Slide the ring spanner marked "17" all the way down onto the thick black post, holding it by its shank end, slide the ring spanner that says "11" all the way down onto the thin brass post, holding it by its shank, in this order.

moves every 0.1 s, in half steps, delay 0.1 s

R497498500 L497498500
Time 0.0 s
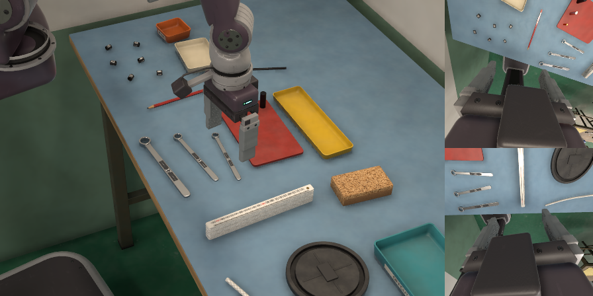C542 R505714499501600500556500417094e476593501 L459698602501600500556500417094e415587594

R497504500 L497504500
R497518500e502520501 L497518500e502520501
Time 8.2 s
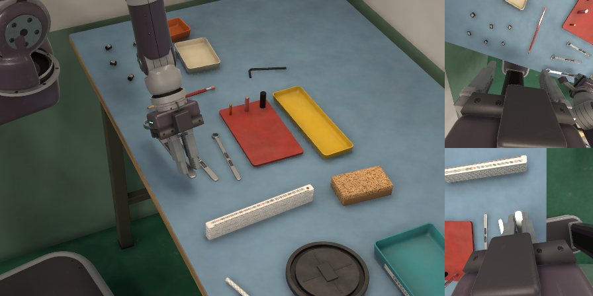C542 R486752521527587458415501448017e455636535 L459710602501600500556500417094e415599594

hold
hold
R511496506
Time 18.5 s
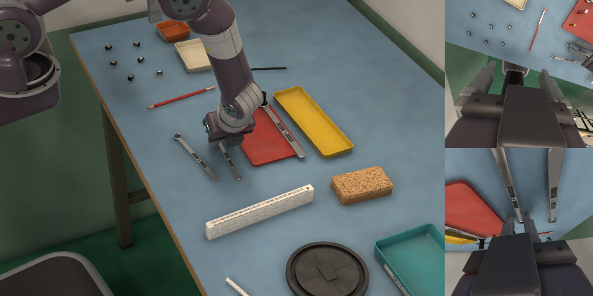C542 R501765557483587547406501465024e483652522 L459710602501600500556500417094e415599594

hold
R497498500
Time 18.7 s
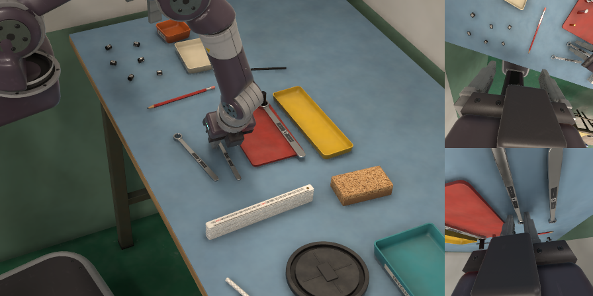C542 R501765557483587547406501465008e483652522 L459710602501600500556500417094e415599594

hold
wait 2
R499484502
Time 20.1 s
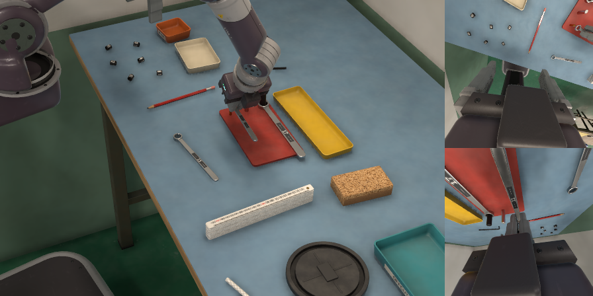C542 R509752574482587546407501462008e483646532 L459710602501600500556500417094e415598594

hold
R498498499498500499500
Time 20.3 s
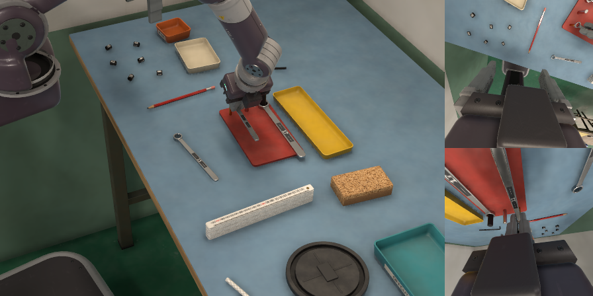C542 R509753574482587547407501462008e483646532 L459710602501600500556500417094e415598594

hold
hold
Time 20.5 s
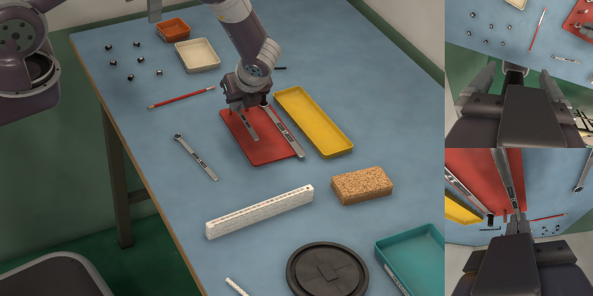C542 R509753574482587546407501462008e483646532 L459710602501600500556500417094e415599594

hold
R497500500
R496502499
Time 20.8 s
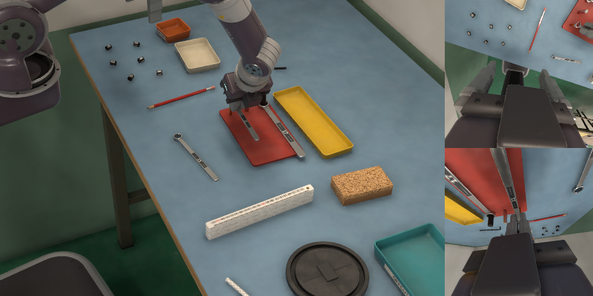C542 R509753574482587546407501462008e483646532 L459710602501600500556500417094e415599594

R496504499
R496506499
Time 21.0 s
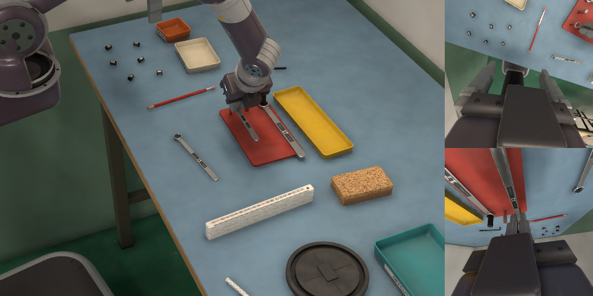C542 R509753574482587546407501462008e483646532 L459710602501600500556500417094e415599594

R497508500
R497508500
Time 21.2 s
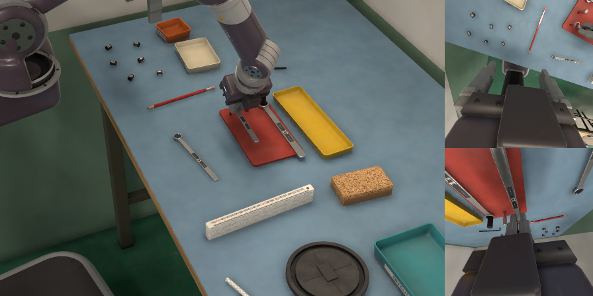C542 R509754574482587546407501462008e483648533 L459710602501600500556500417094e415599594

R497508500
R497508500
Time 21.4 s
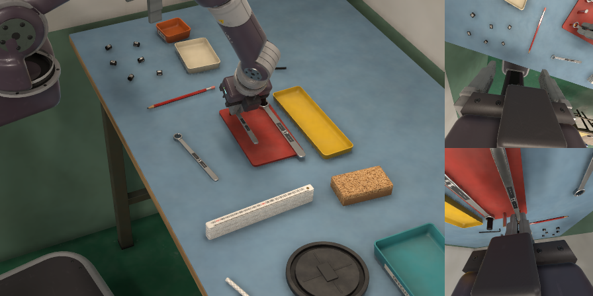C542 R509756574482587546407501462008e483649533 L459710602501600500556500417094e415599594

R497508500
R497510500
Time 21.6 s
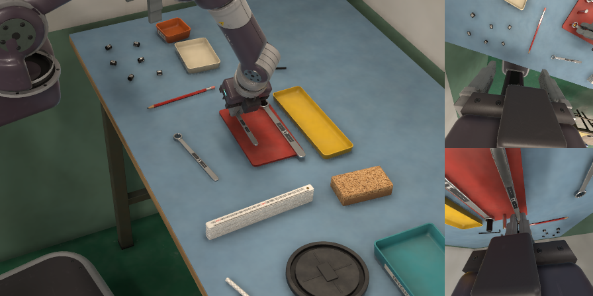C542 R509757574482587546407501462008e483650533 L459710602501600500556500417094e415599594

R498510499
R498508499
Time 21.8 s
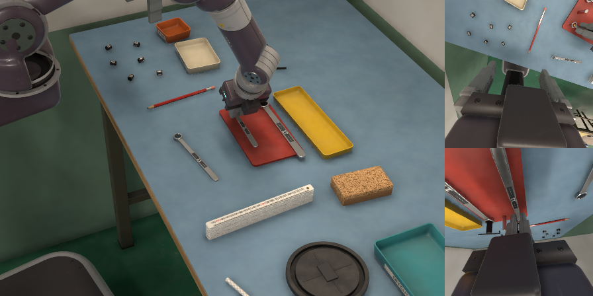C542 R509758574482587546407501462008e483651533 L459710602501600500556500417094e415599594

R498508499
R497508500
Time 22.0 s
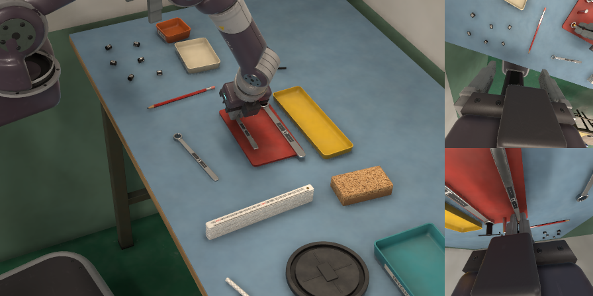C542 R509759574482587546407501462008e483652533 L459710602501600500556500417094e415599594

R497508500
R497508500
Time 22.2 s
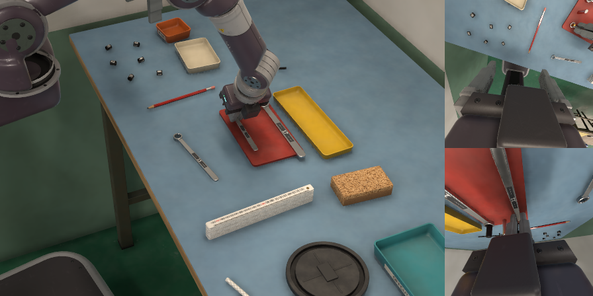C542 R509761574482587546407501462008e484653533 L459710602501600500556500417094e415599594

R498508499
R498506499
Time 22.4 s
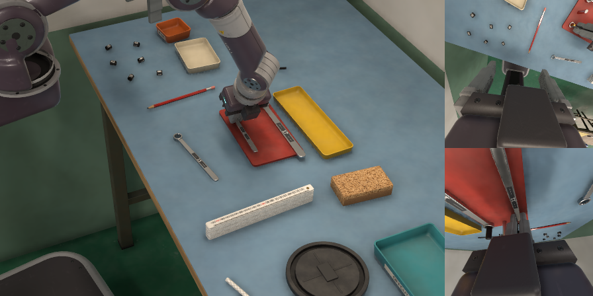C542 R509762574482587546407501462008e484654533 L459710602501600500556500417094e415599594

R497504500
R497504500
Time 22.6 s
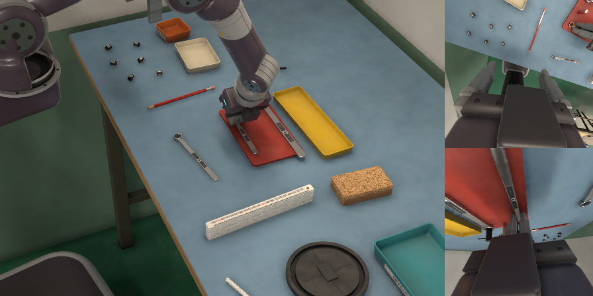C542 R509762574482587546407501462008e484655533 L459710602501600500556500417094e415598594

R497498500
hold
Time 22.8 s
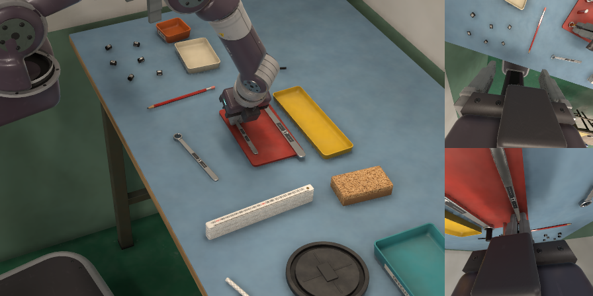C542 R509762574482587546407501462008e484655533 L459710602501600500556500417094e415599594

hold
hold
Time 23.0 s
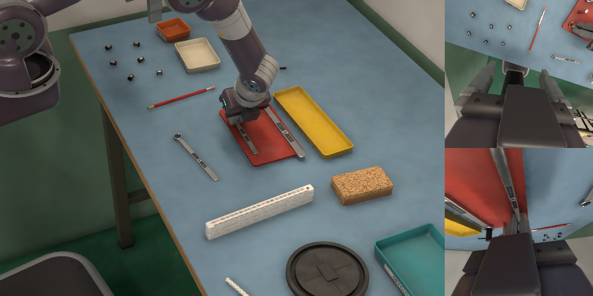C542 R509762574482587546407501462008e484654533 L459710602501600500556500417094e415599594

hold
hold
R497498500500500500514
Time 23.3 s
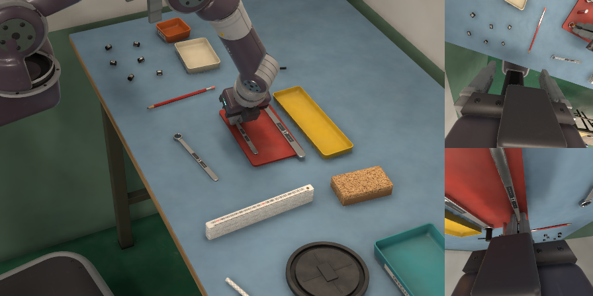C542 R509762574482587546407501462008e484654533 L459710602501600500556500417094e415599594

hold
hold
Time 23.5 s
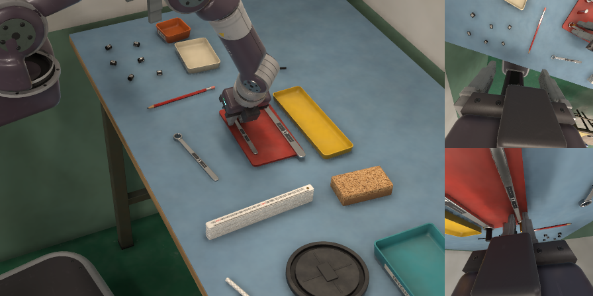C542 R509762574482587546407501462022e484654533 L459710602501600500556500417094e415599594

hold
R497494500
R497484500
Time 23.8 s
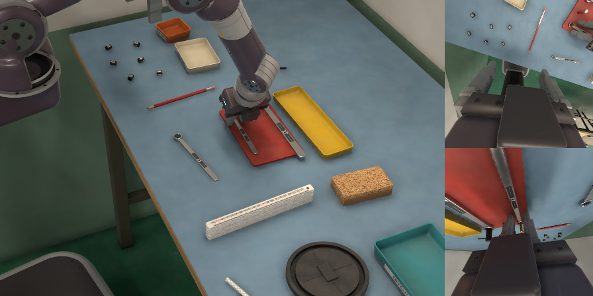C542 R509762574482587546407501462022e484654533 L459710602501600500556500417094e415599594

R498470499
R495452496
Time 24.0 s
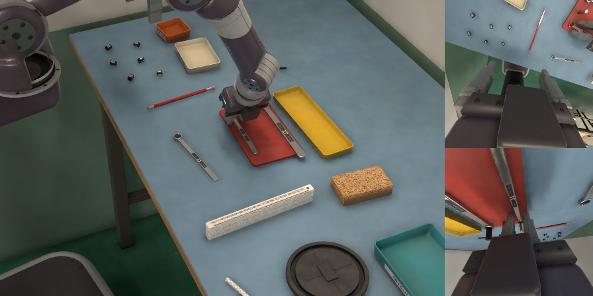C542 R509760574482587546407501462022e483651533 L459710602501600500556500417094e415599594

R491436493500500500515
R479424481
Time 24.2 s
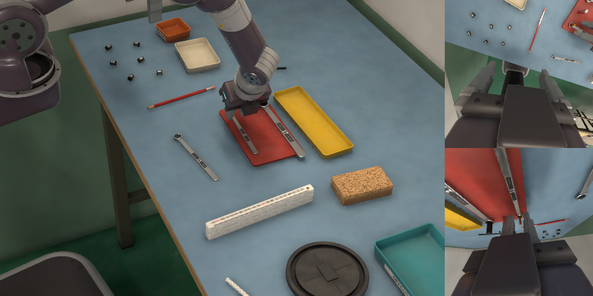C542 R508754574483587546407501463023e482645532 L459710602501600500556500417094e415599594

R469420471500498500517
R465432467
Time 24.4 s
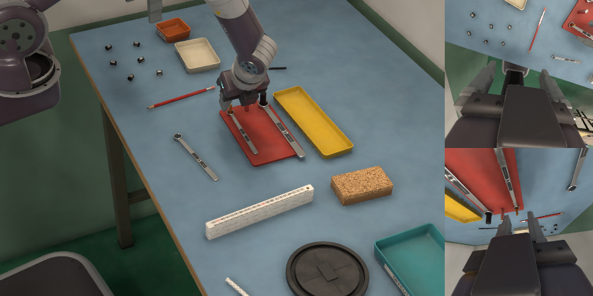C542 R506746571483587546407502463051e480635530 L459710602500600500556500417094e415599594

R466448468500500503507
R474464475
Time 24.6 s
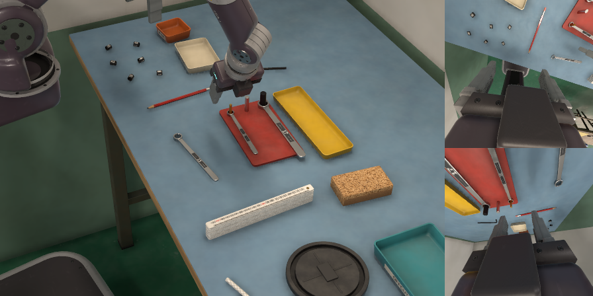C542 R502739567483587547407502463060e477629527 L459710602501600500556500417094e415599594

R481476482499498502500
hold
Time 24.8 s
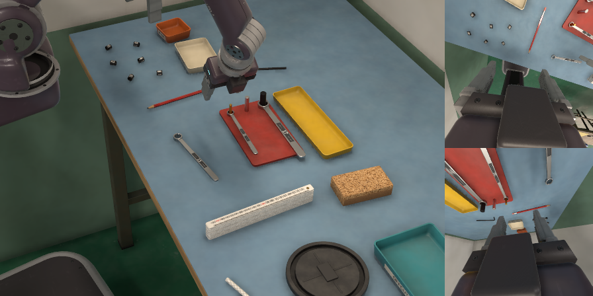C542 R500736565483587547407502463060e476626526 L459710602501600500556500417094e415599594

R494496498
hold
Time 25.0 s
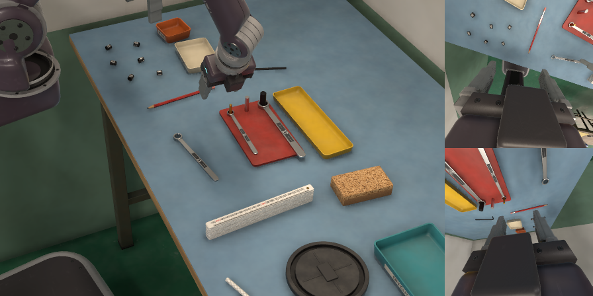C542 R499735564482587546407501462060e476626526 L459710602501600500556500417094e415599594

hold
hold
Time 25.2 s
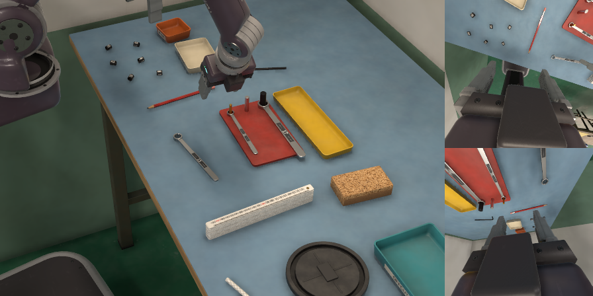C542 R499735564482587546407501462060e476626526 L459710602501600500556500417094e415599594

hold
hold
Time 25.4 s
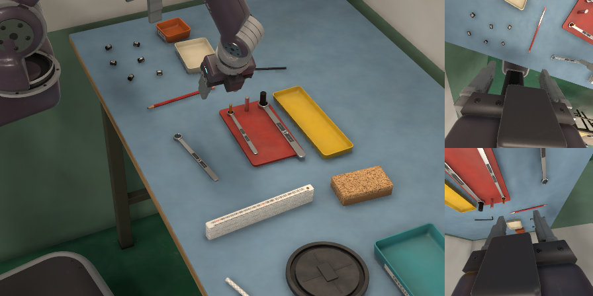C542 R499735564482587546407501462060e476626526 L459710602501600500556500417094e415599594

hold
hold
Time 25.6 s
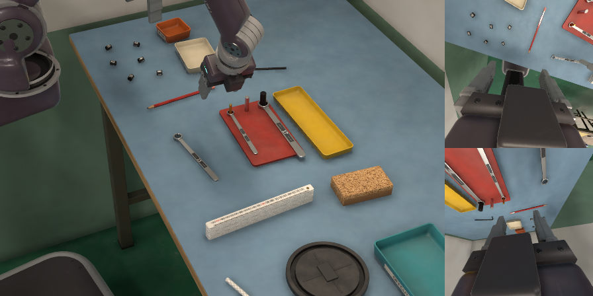C542 R499735564482587546407501462060e476626526 L459710602501600500556500417094e415599594

hold
hold
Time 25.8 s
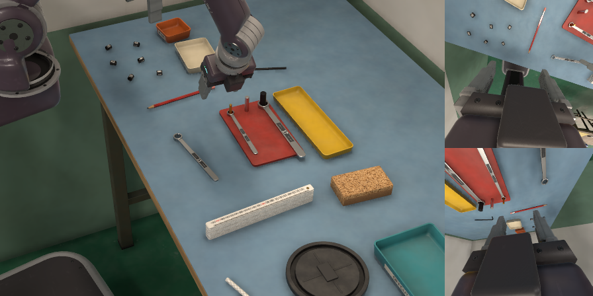C542 R499735564482587546407501462060e476626526 L459710602501600500556500417094e415599594

done
